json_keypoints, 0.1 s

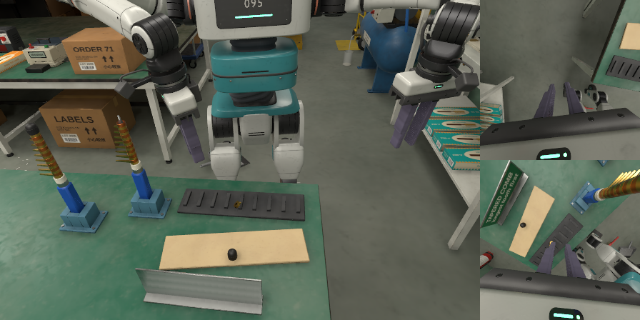R 482 -151 192, -5 11 -99, -92 -40 0, 25. L 457 324 177, -10 -3 -99, 21 -98 0, 26. Base. Camera 1028 -31 590, -79 -3 -62, 1 100 -6
{"right": {"points": [487.7, -164.5, 311.1, 502.5, -142.2, 191.9, 460.8, -160.3, 192.0]}, "left": {"points": [469.0, 326.7, 296.6, 461.4, 301.2, 177.3, 451.8, 346.1, 177.2]}, "base": [0.0, 0.0, 0.000]}

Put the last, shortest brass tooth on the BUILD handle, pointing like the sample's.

{"right": {"points": [486.6, -161.3, 289.8, 503.2, -135.1, 171.6, 459.3, -147.0, 171.6]}, "left": {"points": [469.1, 326.7, 296.5, 461.5, 301.2, 177.3, 451.9, 346.1, 177.1]}, "base": [-0.1, 0.0, 0.000]}
